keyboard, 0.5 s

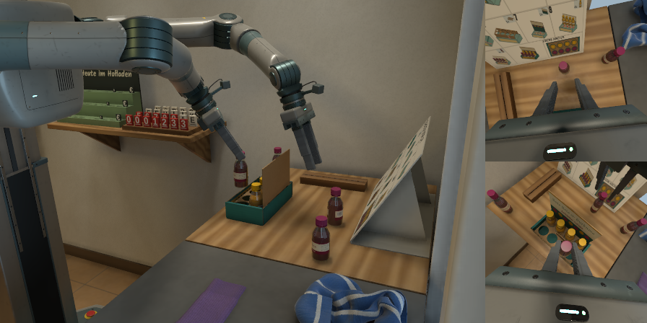R -23 371 1177, 52 85 6, 12 -1 -99, 27. L 188 380 1099, 30 94 -16, -47 -1 -88, 45. Base. Camera 561, -1 32 95, 100 4 0

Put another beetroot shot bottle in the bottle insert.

R> d4 f4 w3 x2 L> d42 f18 s19
